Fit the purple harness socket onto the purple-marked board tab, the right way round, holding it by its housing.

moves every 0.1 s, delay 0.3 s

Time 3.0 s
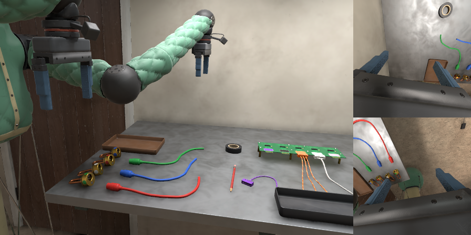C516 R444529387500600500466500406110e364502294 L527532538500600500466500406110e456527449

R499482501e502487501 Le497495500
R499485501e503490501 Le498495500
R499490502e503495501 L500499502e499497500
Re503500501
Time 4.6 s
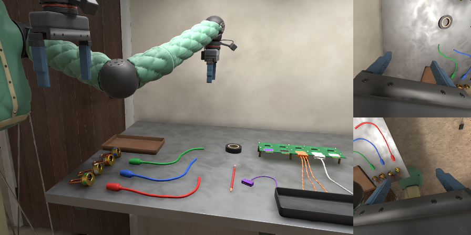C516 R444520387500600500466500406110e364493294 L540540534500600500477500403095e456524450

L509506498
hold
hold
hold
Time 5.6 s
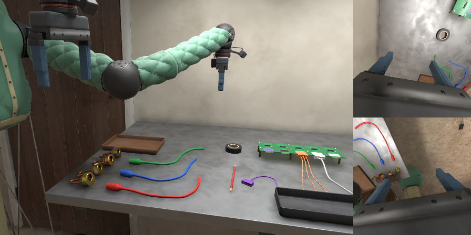C516 R444520387500600500466500406110e364493294 L547545532500600500483500401090e457525452

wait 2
R499495501 L499500502
R499491502e503495501 Le500498501
R500487502e503490501 Le499495501
R500484502e503488501 Le498493501
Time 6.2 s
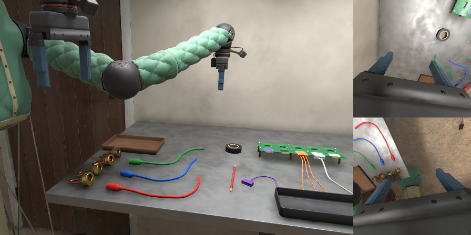C516 R444520387500600500466500406110e364492294 L547545532500600500483500401090e457525452

R499482502e503487501 Le498494502
R499480502e503485501 L499500501e498493502
R499479501e503483501 Le498492502
R499478501e503483501 Le498491502
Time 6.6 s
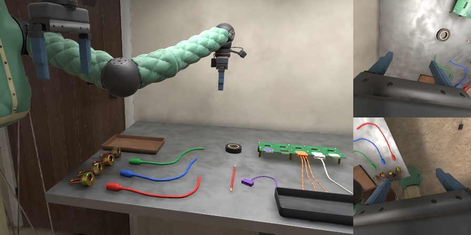C516 R444515387500600500466500406110e364486294 L547545532500600500483500401090e456522452

R499478501e503483501 Le498491502
R499479502e503483501 Le498491502
R499481502e503485501 Le499492503
R499483502e503488501 Le499493503
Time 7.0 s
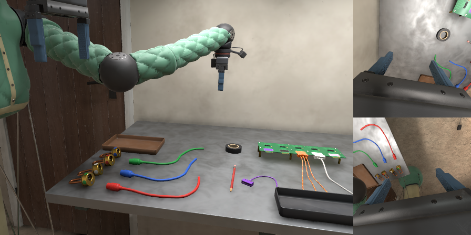C516 R444506387500600500466500406110e364478294 L547545532500600500483500401090e454518452

R500486502e503491501 L499498501e499495503
R500489502e503494501 Le500497503
hold
hold
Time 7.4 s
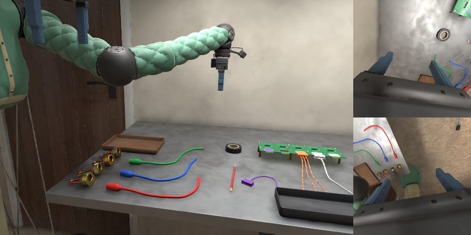C516 R444499387500600500466500406110e364471294 L547545532500600500483500401090e453514452

R499498501
hold
hold
hold
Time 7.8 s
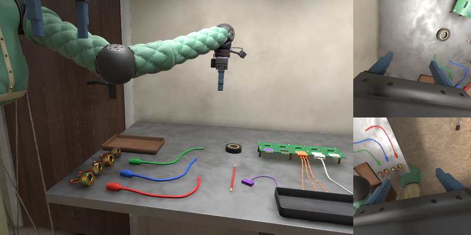C516 R444498387500600500466500406110e364470294 L547545532500600500483500401090e453514452

L505502493
L512506483500498500494
L517510470500495500500e497507500
L518511464500493499500e495522505
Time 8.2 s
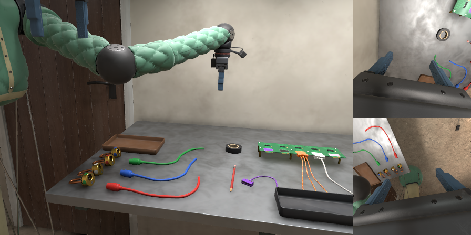C516 R444497387500600500466500406110e364470294 L548546531500600500483500401090e453514452

L511508475500495499500e497529511
L504504491e499527514
Le502521515
R499497503 L500501498499498500494e501517512
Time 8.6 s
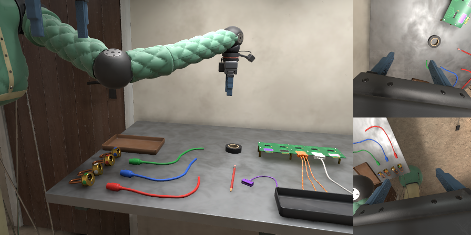C516 R444498387500600500466500406110e364470294 L555550518500600501491501400084e450520452

L507508476499491500500e498507501
L513515452500484500495e493507496
R499499500 L513518439500481500500e489520501
L510520439500479500494e490531510
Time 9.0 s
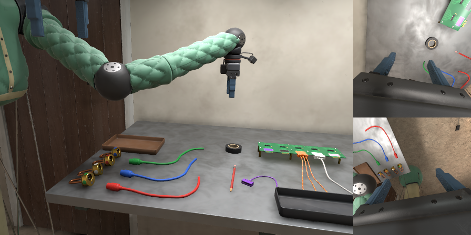C516 R444497387500600500466500406110e364470294 L556551514500600500497500400078e449527454

L506522439499479500500e490534513
L502520441499480499494e491531514
L499521441499480499500e491527513
L496521440499479499494e493523513
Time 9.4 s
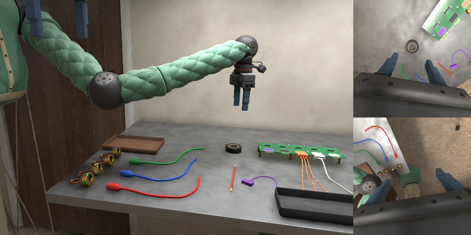C516 R444498387500600500466500406110e364470294 L561560488500600501525501403067e444537455

L494522439499479500500e495521514
L492523440499479500497e496515510
R500499502 L490523443499480500500e496510505
L489521447499483499500e497508506
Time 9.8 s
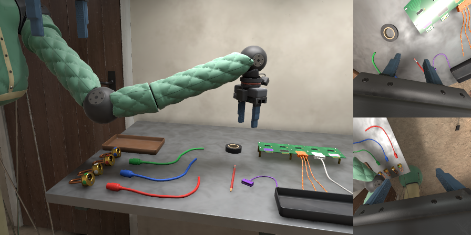C516 R444497387500600500466500406110e364470294 L560569462500600501552501415055e438549459

L488523452499487499500e499509509
L489522460499491500500e502507510
R499498502 L489520468499495500500e502505507
L490517476e501502503
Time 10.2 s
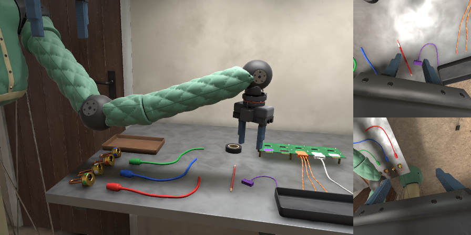C516 R444497387500600500466500406110e365470294 L557578440500600501571501430052e435554461

L492515484e503501506
L494513490499500500500e506501509
L497506497e507499508
hold
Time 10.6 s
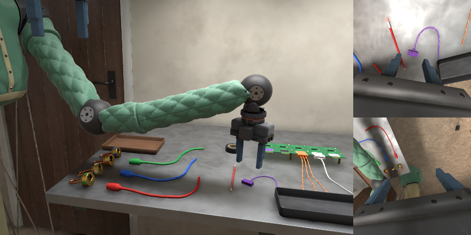C516 R444497387500600500466500406110e365470294 L553587428500600501575500433052e433558462

hold
hold
hold
hold
hold
